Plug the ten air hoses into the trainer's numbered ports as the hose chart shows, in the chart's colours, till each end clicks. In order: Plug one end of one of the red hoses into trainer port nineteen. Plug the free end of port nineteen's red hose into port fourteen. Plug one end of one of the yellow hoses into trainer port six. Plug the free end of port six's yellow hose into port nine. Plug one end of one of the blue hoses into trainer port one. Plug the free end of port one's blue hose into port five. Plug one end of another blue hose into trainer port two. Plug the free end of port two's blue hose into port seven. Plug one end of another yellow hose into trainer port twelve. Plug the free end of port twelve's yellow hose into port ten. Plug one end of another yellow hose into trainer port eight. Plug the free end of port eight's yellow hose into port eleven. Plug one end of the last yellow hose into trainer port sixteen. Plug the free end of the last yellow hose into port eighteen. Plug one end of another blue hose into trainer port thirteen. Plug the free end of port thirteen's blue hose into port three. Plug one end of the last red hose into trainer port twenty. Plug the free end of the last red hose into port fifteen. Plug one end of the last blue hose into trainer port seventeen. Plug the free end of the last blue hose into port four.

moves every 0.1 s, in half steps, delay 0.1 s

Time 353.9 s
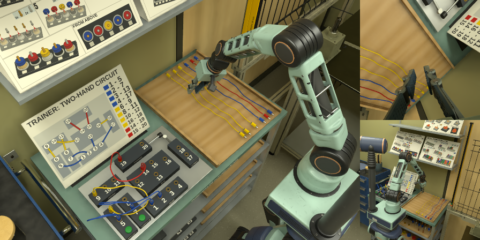C552 R514762493465590525409473469023e568639416

R452552606531478500500
R440554603531480500500
R439552599530480502500
R439552599530480502500
R440550601530480502500
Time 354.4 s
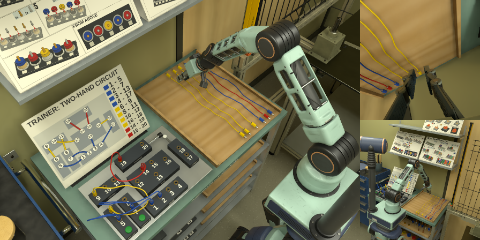C552 R501776522459582540418486445023e564655438

R441546590528482503500
R449540582526484503500
R461530562519488503500
R473520540513492503500
R482508517
